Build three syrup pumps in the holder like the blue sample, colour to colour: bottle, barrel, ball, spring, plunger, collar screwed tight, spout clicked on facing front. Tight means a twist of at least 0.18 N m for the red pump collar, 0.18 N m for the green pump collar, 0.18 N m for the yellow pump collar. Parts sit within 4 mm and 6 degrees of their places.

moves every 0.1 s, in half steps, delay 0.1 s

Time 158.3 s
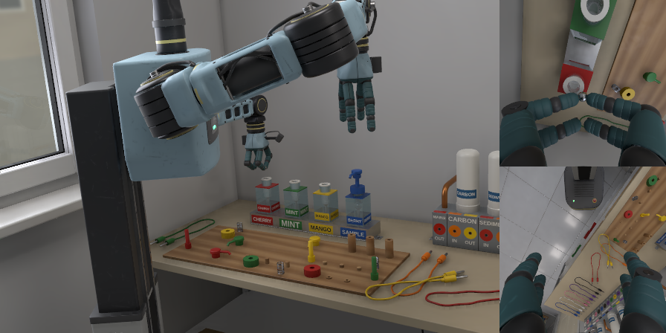C514 R548555562500600500502500600112t519434631i519566631m481566631r481434631e523511490 L497626748500600498466498406007t519511609i519488609m481491608r481509608e452567686

hold
hold
hold
hold
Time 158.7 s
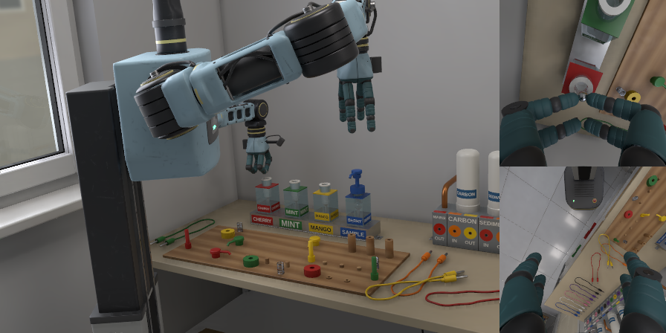C514 R548555562500600500502500600112t519434631i519566631m481566631r481434631e523511490 L497629750500600500470500405007t519511609i519488609m481491608r481509608e454567686

L500510500
L502520499
L500522500
L499518498i500502499
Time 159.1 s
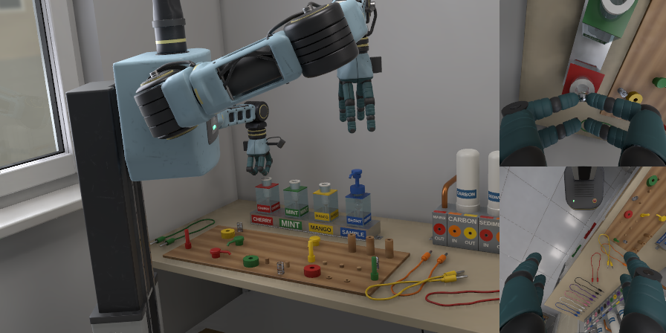C514 R548555562500600500502500600112t519434631i519566631m481566631r481434631e523511490 L497631750500600500469500405007t519511609i519488609m481491608r481509608e455567686

Lt500499500i500501500
Lt500501500i500499500m500499500r500501500
L497500497t500504500i500497500m500496500r500504500
Lt500505500i500495500m500495500r500505500
